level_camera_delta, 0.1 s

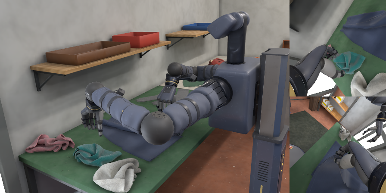R 91 506 1206, 0 100 0, -50 0 -87, 0, tips 17 44 122, 22 58 126, 5 57 126, -13 51 122, -28 53 109. L -222 485 1038, 0 100 0, 41 0 -91, 57, tips 15 -11 125, 21 -82 125, 4 -83 125, -13 -83 122, -28 -85 109. Base. Camera 647, -2 32 95, 100 5 0

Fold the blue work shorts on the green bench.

R504500512500505500500t504535478i497474488m500487494r500500500l500500500 L500500503500500500501t500499500i500500500m500500500r500500500l500501500 B500500518
